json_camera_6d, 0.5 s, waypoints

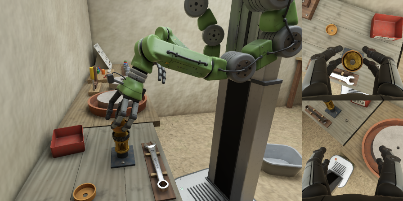R -7 -109 962, -28 94 -17, -78 -13 61, 126, tips 18 -74 147, 18 74 147, -18 74 147, -18 -74 147. L -113 68 616, -43 90 10, -46 -32 83, 48, tips 18 31 147, 18 -32 147, -18 -35 147, -18 35 147. Base. Camera 425, -1 -93 -36
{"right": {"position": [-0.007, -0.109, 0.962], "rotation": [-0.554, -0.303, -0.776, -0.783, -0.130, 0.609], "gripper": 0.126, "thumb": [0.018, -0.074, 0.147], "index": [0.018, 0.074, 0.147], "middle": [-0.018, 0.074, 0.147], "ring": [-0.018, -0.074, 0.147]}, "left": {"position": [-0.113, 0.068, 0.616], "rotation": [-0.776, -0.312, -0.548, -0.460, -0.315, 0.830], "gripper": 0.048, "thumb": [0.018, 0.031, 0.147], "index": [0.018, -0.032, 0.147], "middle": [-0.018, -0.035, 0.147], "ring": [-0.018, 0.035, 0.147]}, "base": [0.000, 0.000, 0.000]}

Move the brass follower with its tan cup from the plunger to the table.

{"right": {"position": [-0.007, -0.109, 0.962], "rotation": [-0.553, -0.304, -0.776, -0.783, -0.130, 0.609], "gripper": 0.126, "thumb": [0.018, -0.074, 0.147], "index": [0.018, 0.074, 0.147], "middle": [-0.018, 0.074, 0.147], "ring": [-0.018, -0.074, 0.147]}, "left": {"position": [-0.113, 0.070, 0.616], "rotation": [-0.776, -0.311, -0.549, -0.461, -0.315, 0.829], "gripper": 0.020, "thumb": [0.018, 0.020, 0.144], "index": [0.018, -0.015, 0.143], "middle": [-0.018, -0.016, 0.143], "ring": [-0.018, 0.016, 0.143]}, "base": [0.000, 0.000, 0.000]}
